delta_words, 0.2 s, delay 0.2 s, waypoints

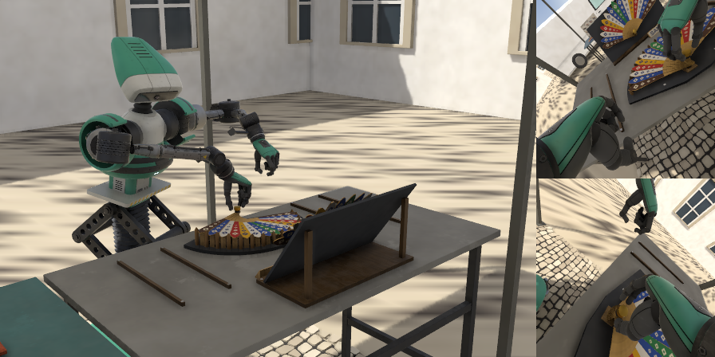R -118 673 1988, -1 100 0, 70 0 72, 33, tips 15 23 124, 24 71 125, 7 71 125, -10 40 66, -22 39 59. L -20 637 2221, 0 100 0, -65 0 76, 17, tips 17 -24 107, 17 -69 108, 7 -43 74, -10 -40 66, -21 -39 60. Base. Camera 757, 0 28 96, 100 1 0

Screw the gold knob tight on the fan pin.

R near 1 ccw 45 open 1t500500500i500500500m500500500r500500499l500500499 L right 0i500500500m500500500l500500500 B499500501
